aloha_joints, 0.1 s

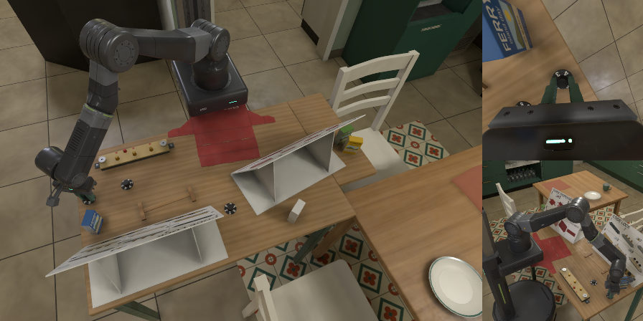R joints 54 69 58 0 53 -26, 383 -559 828, 0 0 -100, -47 -88 0, 21. Torso joints 528. Base. Camera 967 -253 1770, -49 23 -84, 36 93 4
[0.944, 1.203, 1.015, -0.003, 0.923, -0.456, 0.19, 0.528, 0.000, 0.000, 0.000]

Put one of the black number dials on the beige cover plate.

[0.943, 1.172, 1.020, -0.003, 0.950, -0.455, 0.00, 0.528, 0.000, 0.000, 0.000]
